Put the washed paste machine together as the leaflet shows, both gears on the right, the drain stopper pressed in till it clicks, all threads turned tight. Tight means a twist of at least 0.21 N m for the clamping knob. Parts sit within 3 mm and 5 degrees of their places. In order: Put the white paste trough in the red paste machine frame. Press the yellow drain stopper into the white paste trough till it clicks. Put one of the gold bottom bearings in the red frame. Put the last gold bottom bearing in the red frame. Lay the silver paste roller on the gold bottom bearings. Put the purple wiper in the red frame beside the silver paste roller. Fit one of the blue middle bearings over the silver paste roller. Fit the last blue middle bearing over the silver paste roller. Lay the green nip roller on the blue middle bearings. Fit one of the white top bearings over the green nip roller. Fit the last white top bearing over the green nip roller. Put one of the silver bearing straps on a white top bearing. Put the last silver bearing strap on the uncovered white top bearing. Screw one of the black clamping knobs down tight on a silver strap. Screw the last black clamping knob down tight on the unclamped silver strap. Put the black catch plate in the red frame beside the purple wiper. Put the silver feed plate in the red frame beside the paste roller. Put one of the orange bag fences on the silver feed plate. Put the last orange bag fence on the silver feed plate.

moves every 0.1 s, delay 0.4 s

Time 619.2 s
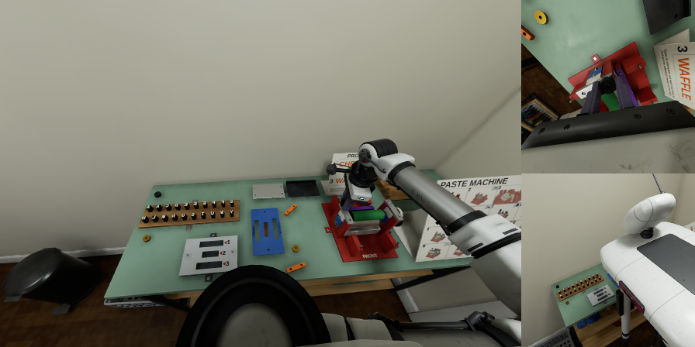C547 R573630332500600500529500596026e588565244

R500500502501554500500
R500500501501554499500
R500500500501555499500
R500500500501555500500
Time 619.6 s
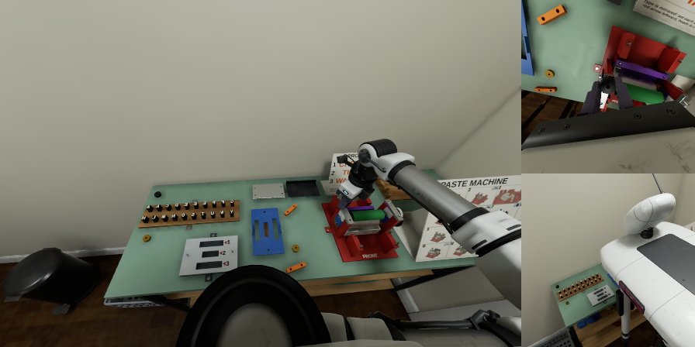C547 R573630332500600500588500547026e588562244

R500499500501555500500
R500499500500555500500
R500499500500555500500e498492502
R500499500501554500500
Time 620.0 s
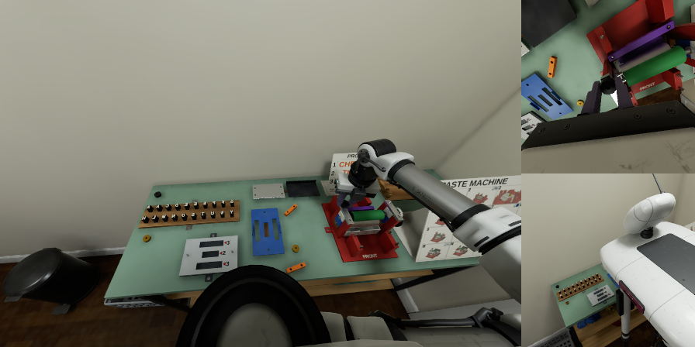C547 R573630333501600500596499472025e587559245

R500499500500554500500
R499499501500555500500
R499499501501555500500
R499499501501555500500
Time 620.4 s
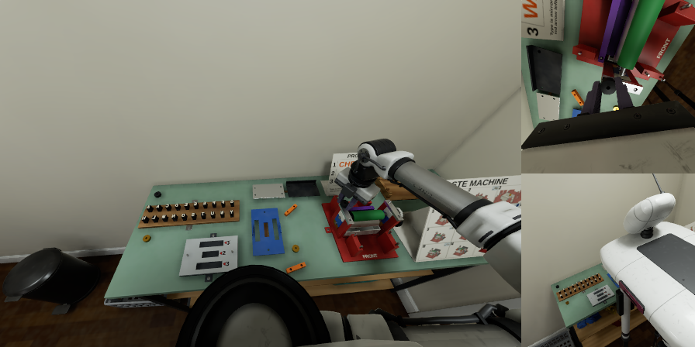C547 R573630332501600499548499412025e587555245

R499499501501554500500e497491502
R499499501501551500500
R500499501501533500500
R500499501501513500500
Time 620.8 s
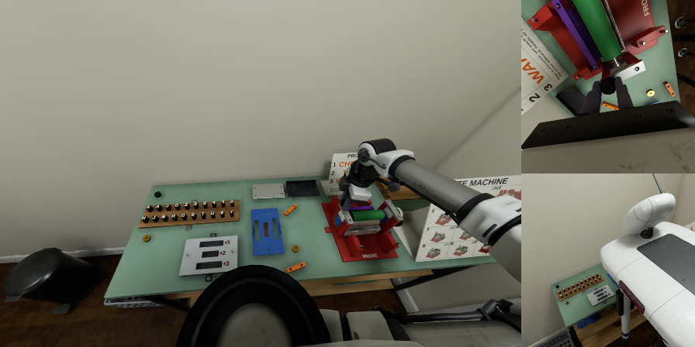C547 R573630332500600499473499404025e585551246

hold
hold
R500499501501499500510
R500499501501495500500
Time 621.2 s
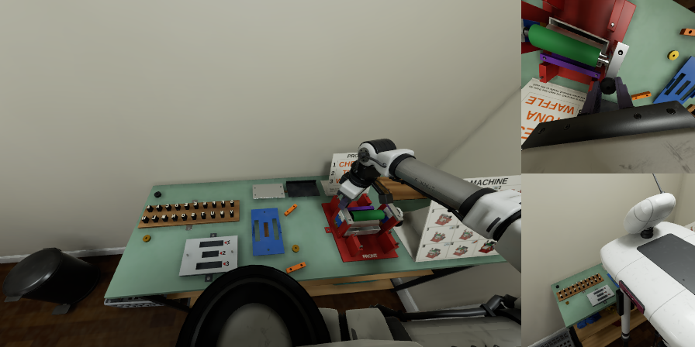C547 R573630332500600499419499441025e584547247

R500499501501475500500
R500500500500454499500
R500501500500443499500
R500500500500441500500
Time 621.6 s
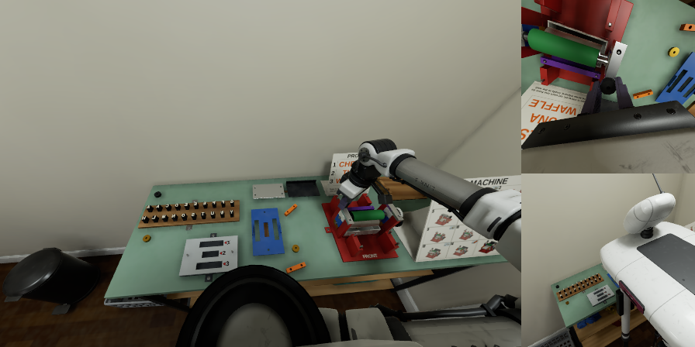C547 R573630332499600499418499442027e584547247

R500500500499441500500
R500500500499441500500e504514498
R500500500500441500500
R501500500500441500500
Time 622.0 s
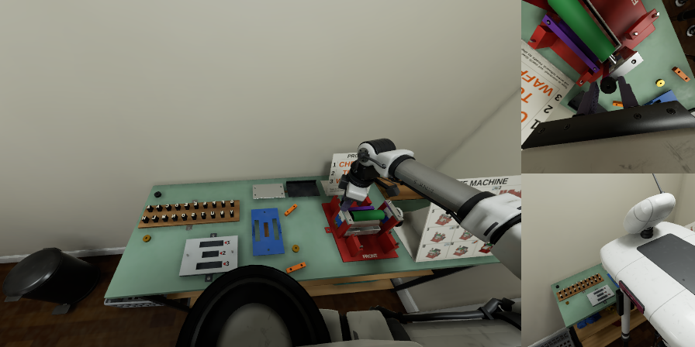C547 R573630332500600499469499405035e585550246

R500500500500441499500
R500500501500441499500
R500500500500441500500
R500501500499441500500
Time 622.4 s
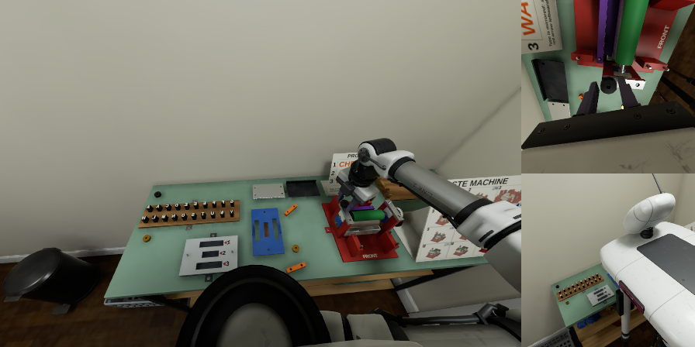C547 R573629332501600500550499413035e587555245

R500501500499441500500
R500500500500441500500
R500500500500441500500
R500500500500441499500
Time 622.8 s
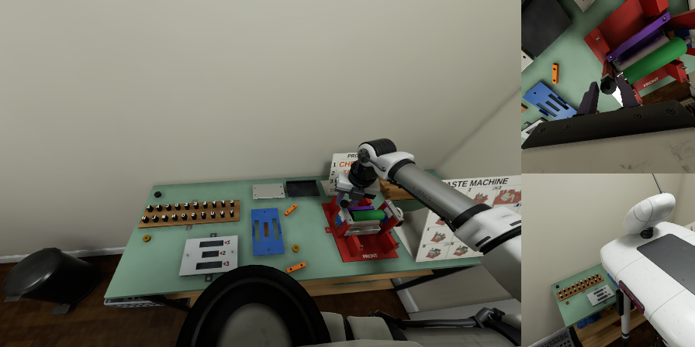C547 R573629333501600500598499480035e587559244

R500500500499441499500
R500500500499441500500e502512499
R500500500499441500500
R500500500500441500500
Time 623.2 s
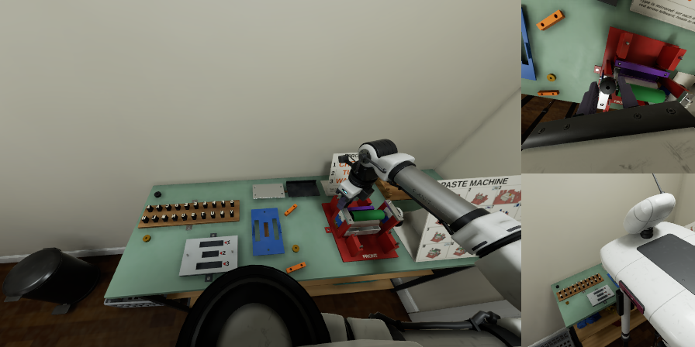C547 R573630333500600501580499560035e588562244

R500500500500441500500
R500500500499441500500
R500500500499441500500
R499500500500441500500
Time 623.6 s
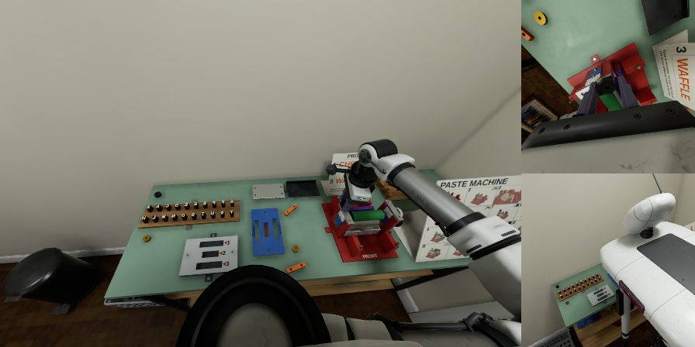C547 R573630333500600501509499600035e589567244

R500500500500441500500
R500500500500445499500
R500501500500464499500
hold
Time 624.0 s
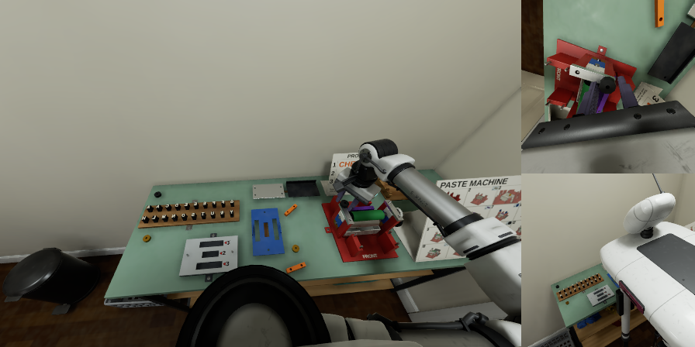C547 R573630333499600500431499573035e589569244

hold
R500500500499500500500
hold
R500500500500500500500
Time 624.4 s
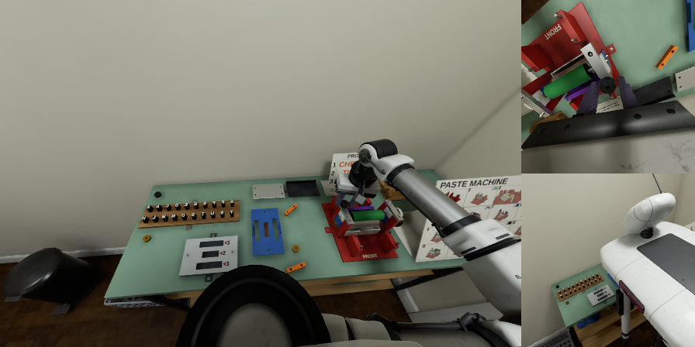C547 R573630333500600500402500518035e589570244

R500500500500500500482
R500499500500501500500
R500500500500502500500
hold
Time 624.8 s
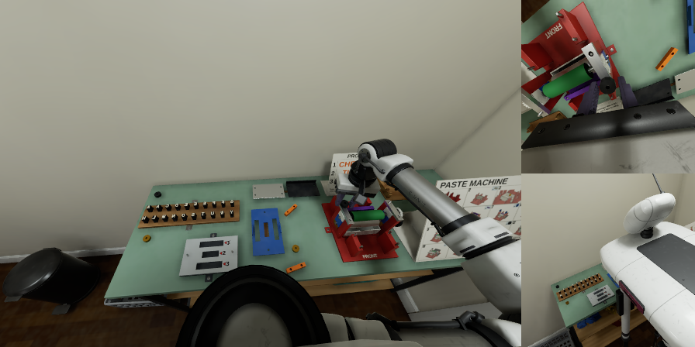C547 R573630333500600499402500518035e589570244

R500500500500505500500
R500500500500523500500
R500500500501542500500
R500500500501552500500
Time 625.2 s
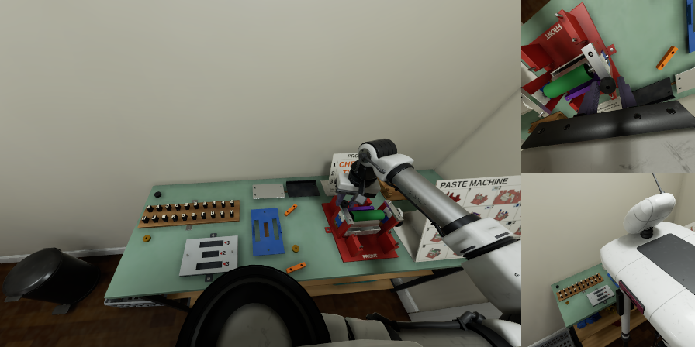C547 R573630333500600500402500519026e589570244

R500500500501555501490
R500500501501555501500
R500500501501555500500e500499498
R499500501501555500500
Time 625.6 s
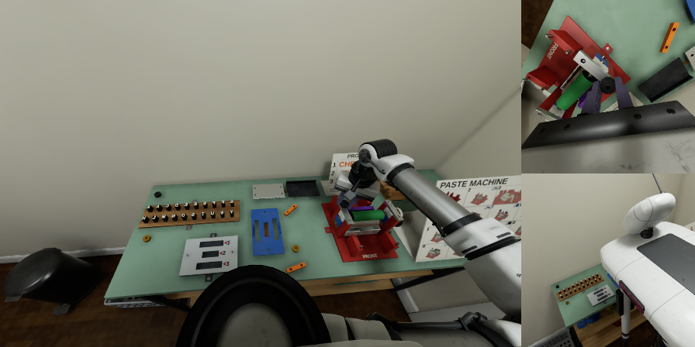C547 R573630333500600500417500556025e589569244

R499500501501555500500
R500500501502554500500
R500500501502554500500
R500499501502555500500
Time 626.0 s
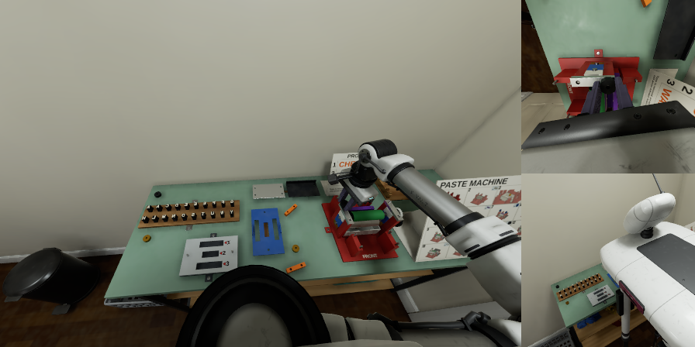C547 R573630332500600500481500598025e589567244

R500499501502555500500
R500499502502555499500
R500499502502555499500
R500499502502554499500
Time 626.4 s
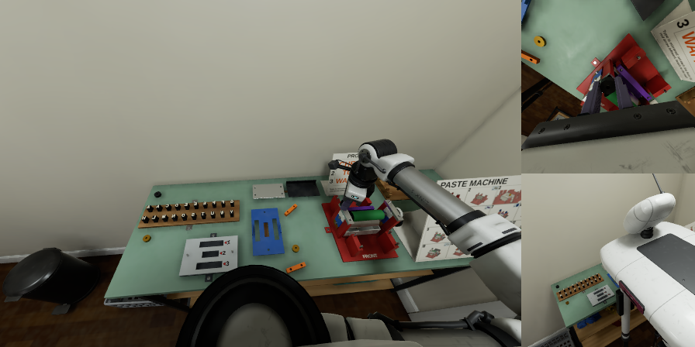C547 R573630332500600500555500583025e589565244

R500499502501554499500
R500499502501555499500
R500499502501555499500
R501499501501555498500
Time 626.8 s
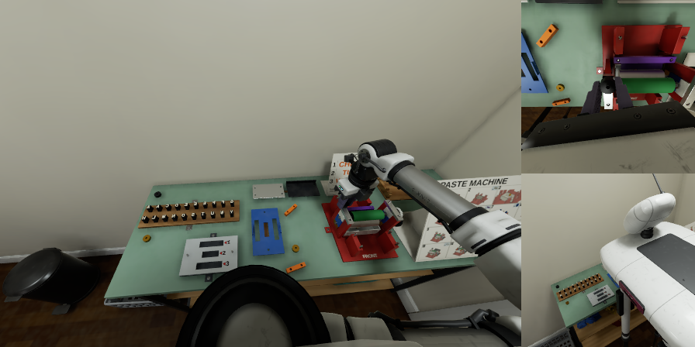C547 R573630332500600500598500520025e588562244

R501499501501555498500e498491501
R501499501501555499500
R501499501500554499500
R501499501500554499500
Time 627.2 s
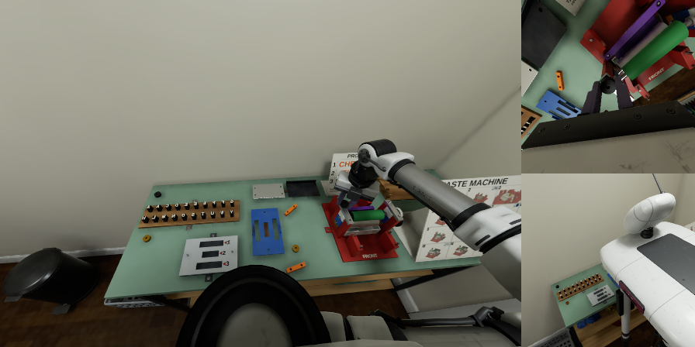C547 R573630332500600499584500445025e587559245

R501499501500555499500
R501499501500555499500
R501499501500555499500e497490502
R501499501500555499500
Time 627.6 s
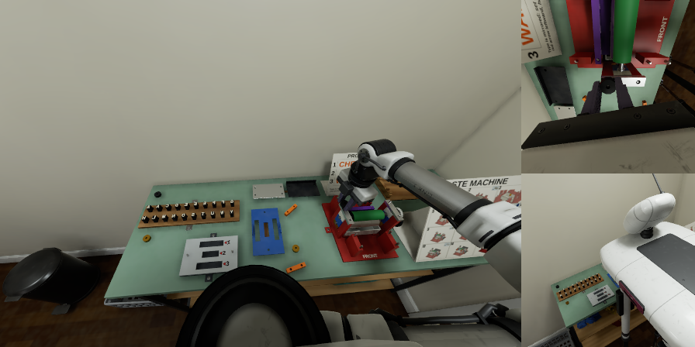C547 R573630332500600499521499402025e587555245

R501499500500551499500
R500499500500533499500
hold
hold
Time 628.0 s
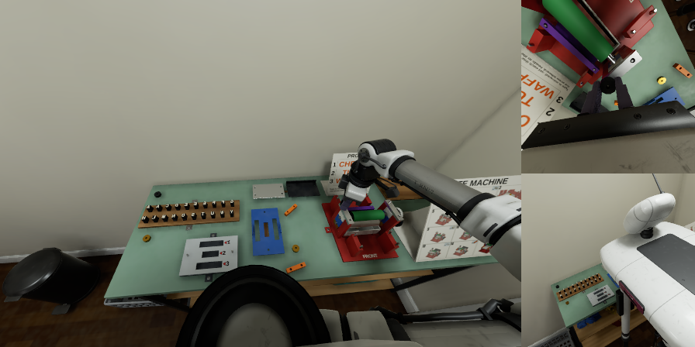C547 R573630332500600499446499416025e585551246

hold
hold
hold
R500498500
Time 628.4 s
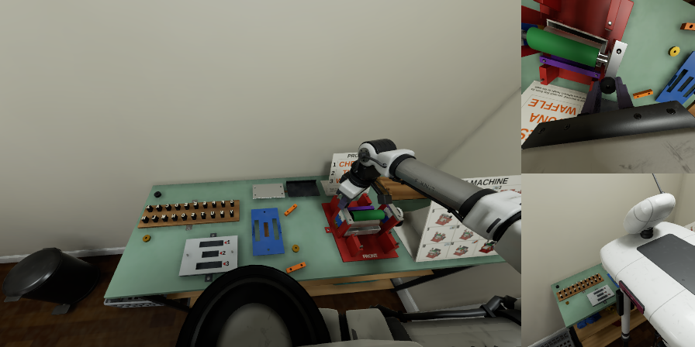C547 R573630332499600499418499443025e584548247

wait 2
R500498500500500500510
R500498500500495500500
R500498500500476499500
R500498500500454499500
R500499500499443500500
R500501500499441500500
R500501500500441500500
R500500499500441500500e504514497
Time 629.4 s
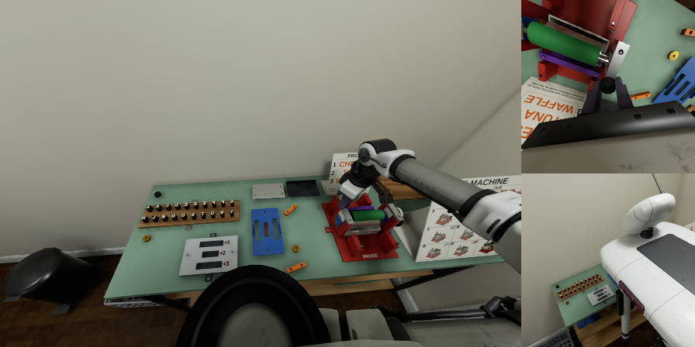C547 R573630332500600499427499432029e585548246

R500500500500441500500
R500500500500441499500
R500501500500441499500
R500500500499441499500
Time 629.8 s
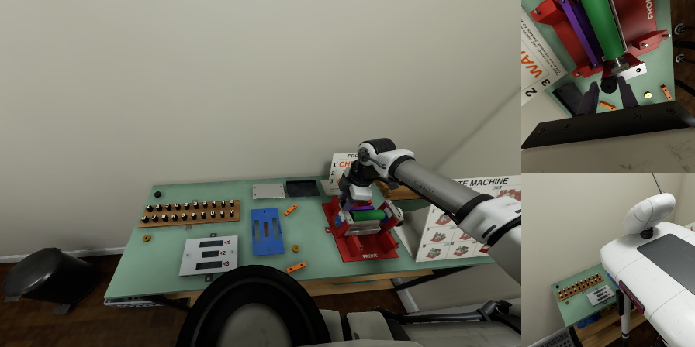C547 R573630332500600499500499400035e586553246

R501500500499441500500
R500500500499441500500
R500500500500441500500
R500500500500441500500e502512498
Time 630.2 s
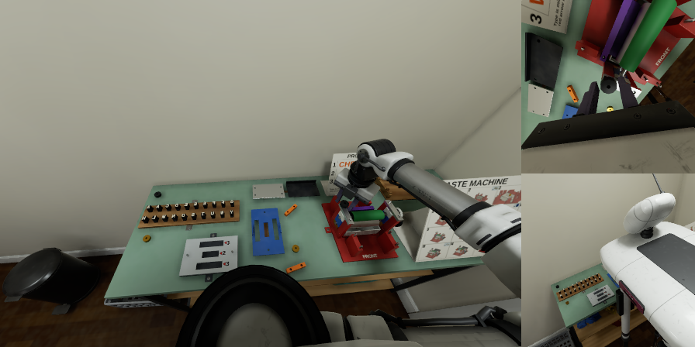C547 R573630333501600500575499434035e587558245

R500500500500441500500
R500500500499441500500
R500500500499441499500
R500500501500441500500
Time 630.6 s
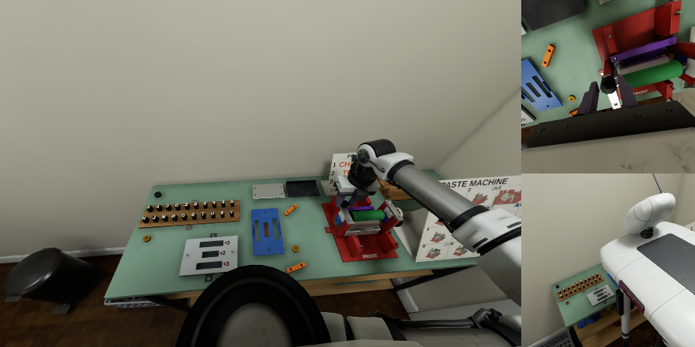C547 R573630333501600501599499512035e588561244

R500500500500441500500
R500500500500441500500
R499501500499441500500
R500501500499441500500
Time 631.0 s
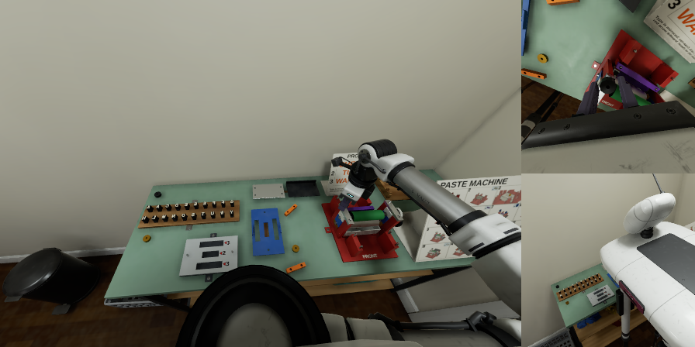C547 R573630333500600501557499582035e589565244

R500500500500441499500
R500500500500441499500
R500500500499441500500e501508501
R500500500499445500500
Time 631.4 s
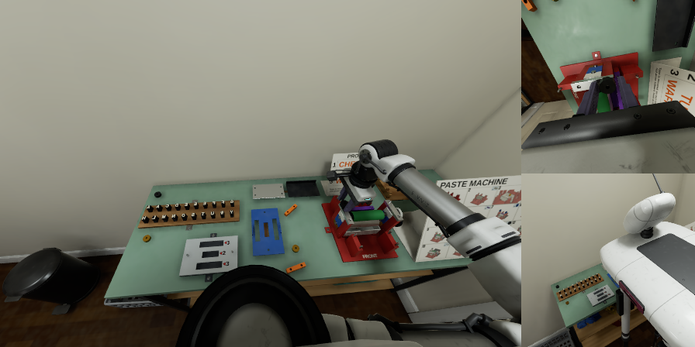C547 R573630333499600501477499597035e589567244

R500500500500464500500
hold
hold
hold
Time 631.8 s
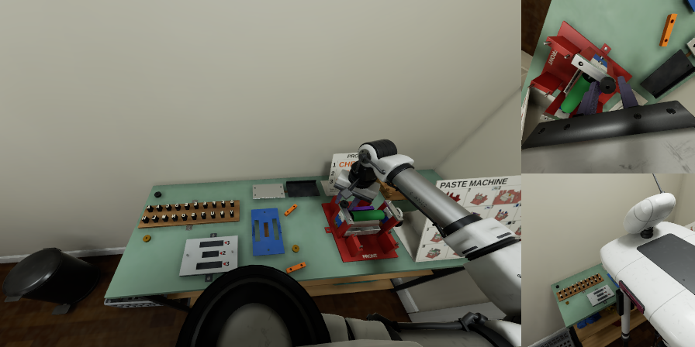C547 R573630333499600500412499548035e589570244

hold
hold
R500501500
hold
hold
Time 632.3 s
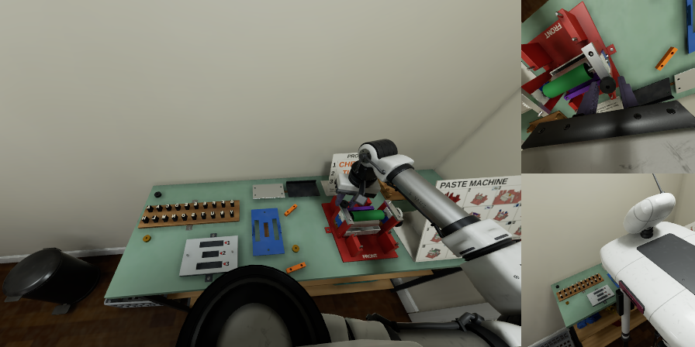C547 R573630333499600500402499518035e589571244

hold
R500500500500500500482
R500500500500501500500
R500500500500502500500
R500500500500506500500
R500500500500523500500
R500500500500542500500
R500500500500552500500
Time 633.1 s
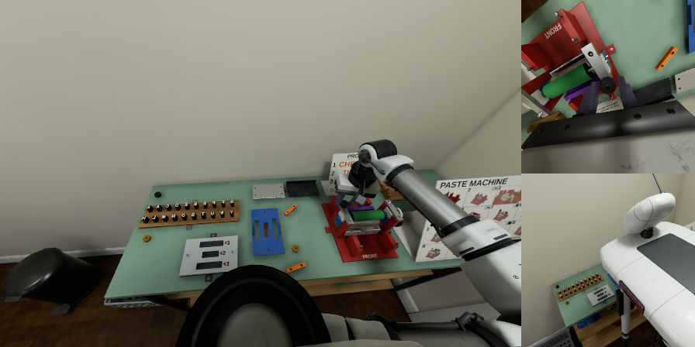C547 R573630333499600500402499518035e589571244

R500500500501554500500
R500500500501555500500
R499500501501555501500
R499500501501555501500
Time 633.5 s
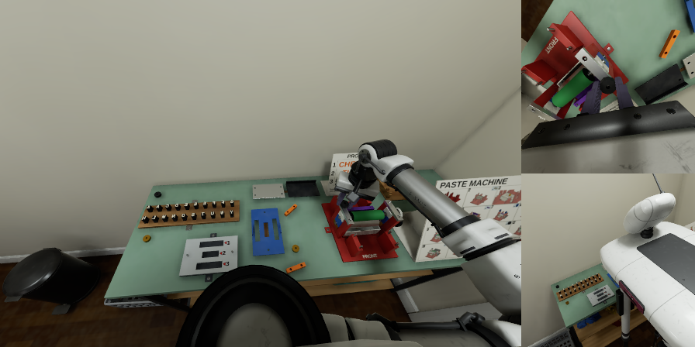C547 R573630333500600500412500548026e589570244

R499500501501554500500
R499500501501554500500
R499500501501555500500e500499498
R500500501501555500500
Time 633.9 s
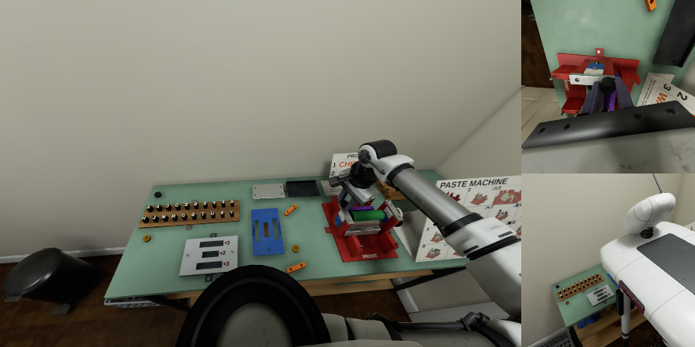C547 R573630332500600500471500596026e589568244

R500500501501555500500
R500500501502555500500
R500500501502555500500
R500500501501554500500
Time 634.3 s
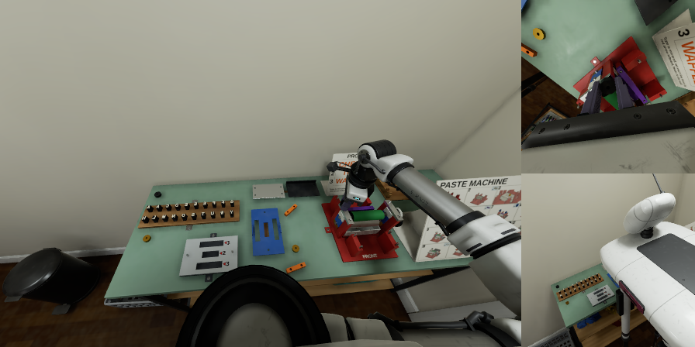C547 R573630332500600500547500588025e589566244

R500500501501554500500
R500500501501555500500
R500500501501555500500
R500500501501555500500
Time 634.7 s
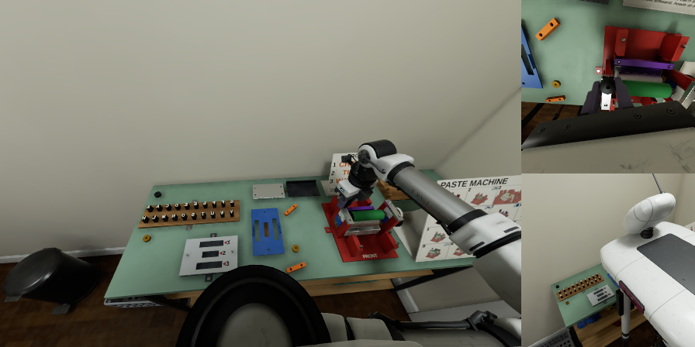C547 R573630332500600500596500529025e588563244

R500499501501555500500
R500499501501555500500
R500499501501555500500
R500499501501555500500e498493502
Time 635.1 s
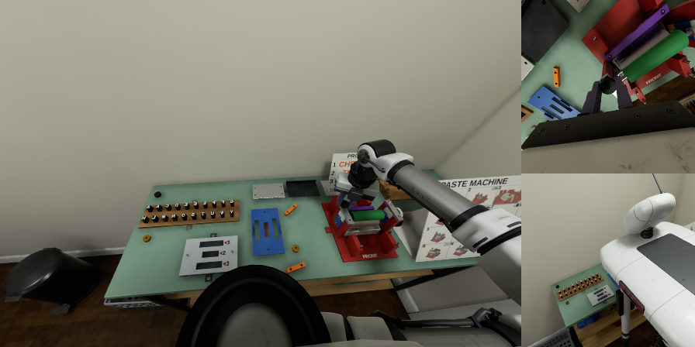C547 R573630332501600500589499454025e588560245

R500499501501554500500
R500499501501554500500
R500499501501555499500
R500499501501555499500
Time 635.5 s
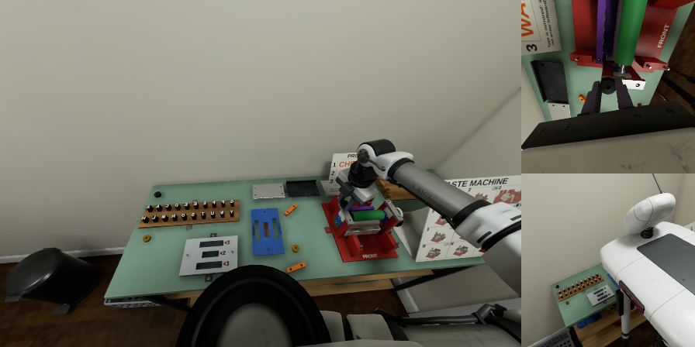C547 R573630332500600499530499405025e587556245

R500499501501551500500
R500499501501533500500
hold
hold
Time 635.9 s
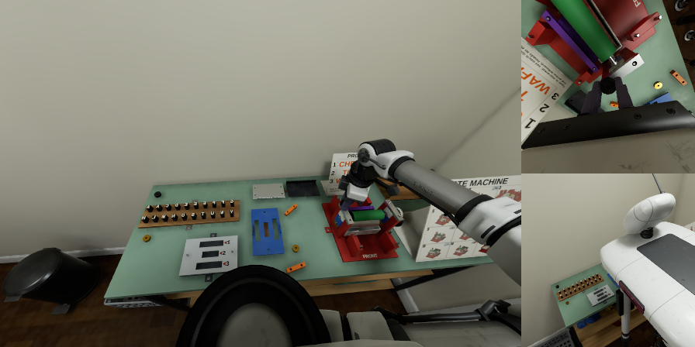C547 R573630332500600499454499411025e586552246

hold
R500499501500499500510
R500499501500495500500
R500499501500475500500e503508498
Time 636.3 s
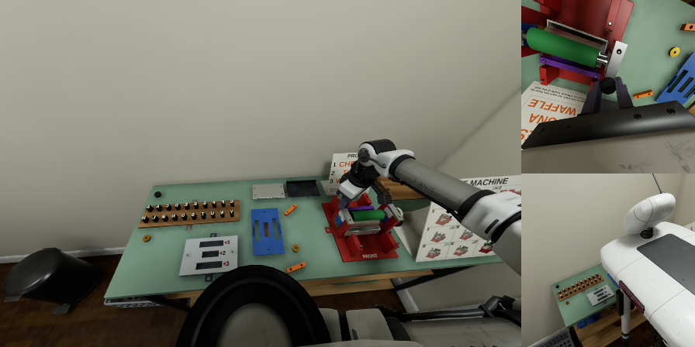C547 R573630332500600499418499443025e585548247

R500499501500453500500
R501500499500442500500
R501501499500440500500
R500501499500440499500
R499500500500440499500
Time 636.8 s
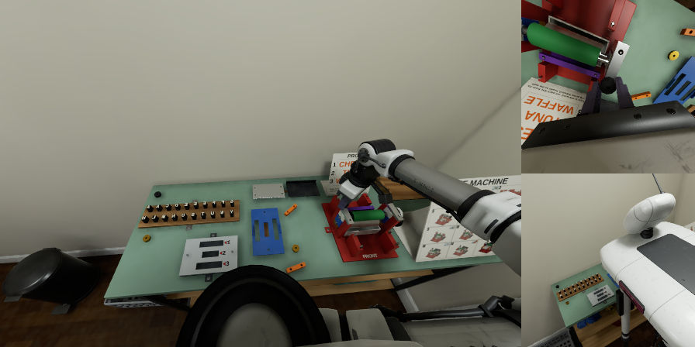C547 R573630333500600499426499432034e585550247

R500500500499440500500
R500500500499440500500e503513498
R500500501500441500500
R500500500500441500500
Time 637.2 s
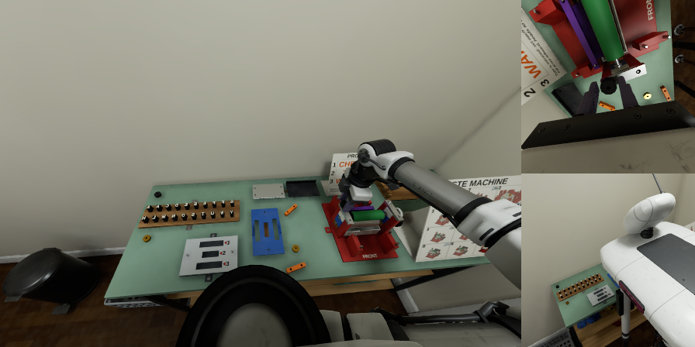C547 R573630332501600499501499400035e586555246

R500500500500440500500
R500500500500440499500
R500500500499440499500
R500500500499440500500
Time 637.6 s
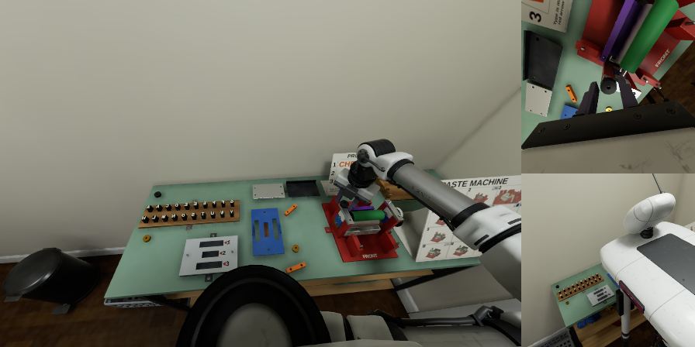C547 R573630333501600500576499435035e587559245

R500500500499440500500
R500501500500441500500
R500501500500440500500
R500500500500440500500
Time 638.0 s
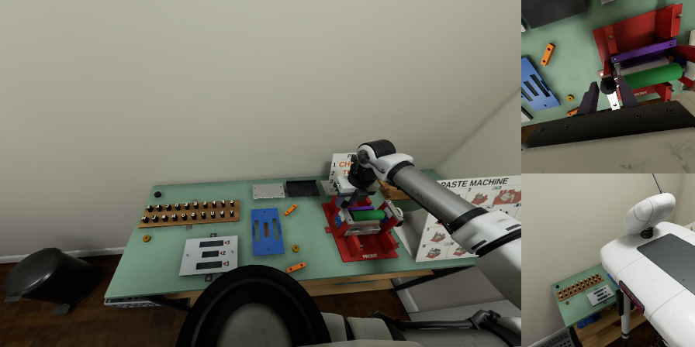C547 R573630333501600501599499515035e588562244

R500500500499440500500e501508501
R500500500499440499500
R500500500500440500500
R500500500500444500500
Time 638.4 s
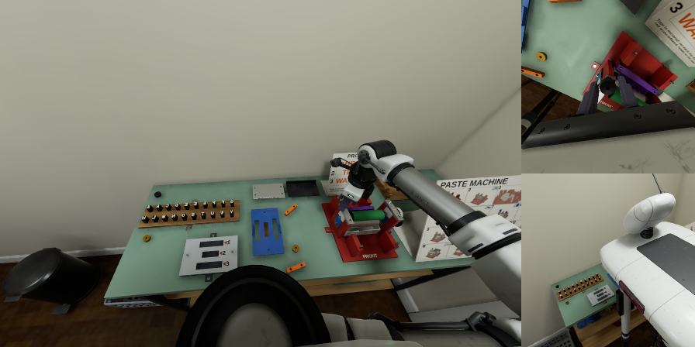C547 R573630333500600501554499584035e589565244

R500500500500464500500
hold
hold
hold
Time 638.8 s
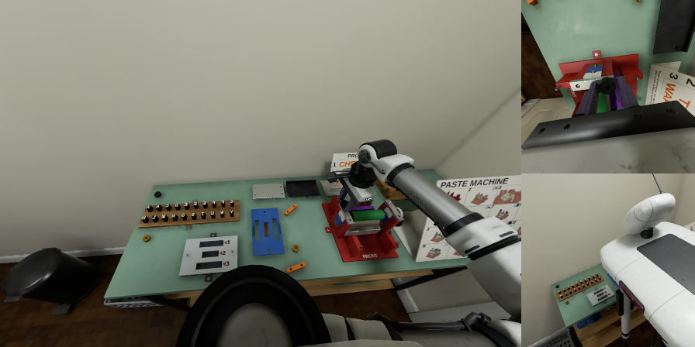C547 R573630333500600501471499596035e589568244

R500500500500501500482
hold
R500500500500502500500
R500500500500506500500
R500500500500522500500
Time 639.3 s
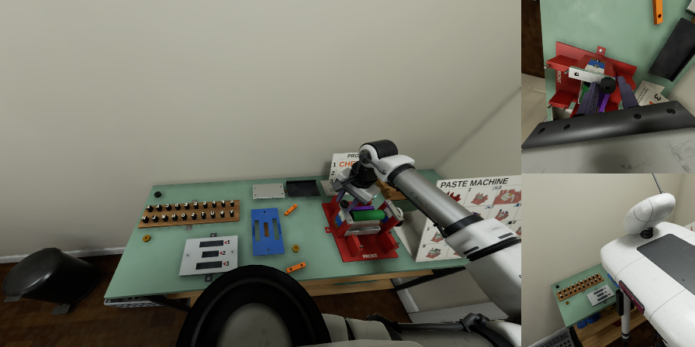C547 R573630333499600501443499582035e589569244

R500500501500539500500
R500500501500550500500
R500500501501552500500e500499499
R500500501501552500500
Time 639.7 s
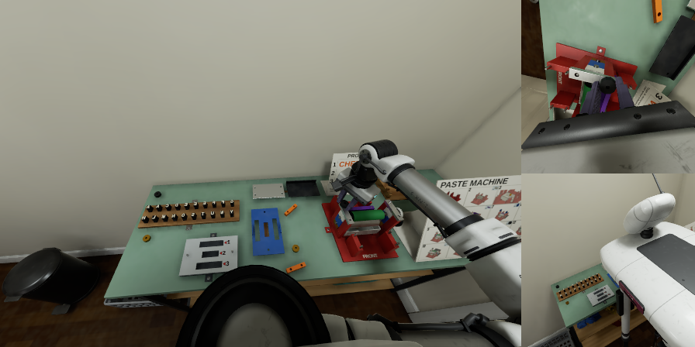C547 R573630333499600501446499584026e589569244

R500500501501552500500
R500500501501552500500
R500500501501552500500
R500500501501552500500
